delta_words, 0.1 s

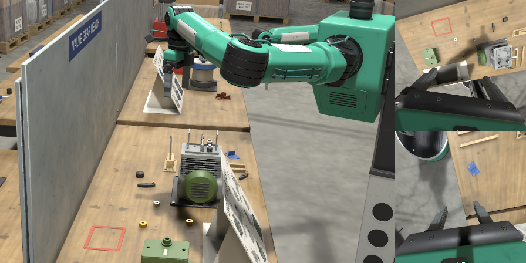R 293 637 2394, 0 100 1, -100 0 6, 63. L -34 469 1683, -1 100 1, 41 0 91, 110. Base. Camera 933, 2 34 94, 100 -6 0

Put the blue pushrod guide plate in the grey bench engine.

R left 20 down 62 near 16 cw 16 close 9 L right 0 tipaway 0 B500500500
